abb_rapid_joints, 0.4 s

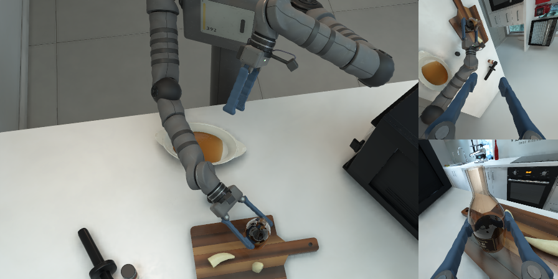R joints 60 -14 -44 44 -121 46 -55, 711 283 86, 37 85 -37, 91 -40 0, 75. L joints 117 41 -67 114 -134 119 107, 510 131 442, 69 -16 -71, 68 -22 70, 55. Camera 1163 239 1506, -45 -12 -89, -29 96 2
T_ROB_R: MoveAbsJ [59.7,-13.9,-43.9,44.2,-120.9,45.6,-54.9], vmax, fine, tool0;
T_ROB_R: g_MoveTo 75.3;
T_ROB_L: MoveAbsJ [117.2,41.4,-67.5,114.5,-134.2,119.1,107.0], vmax, fine, tool0;
T_ROB_L: g_MoveTo 54.8;

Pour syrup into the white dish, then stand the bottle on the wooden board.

T_ROB_R: MoveAbsJ [59.7,-13.9,-43.9,44.2,-121.0,45.7,-54.7], vmax, fine, tool0;
T_ROB_R: g_MoveTo 61.9;
T_ROB_L: MoveAbsJ [117.1,41.4,-67.4,114.5,-134.2,119.0,107.0], vmax, fine, tool0;
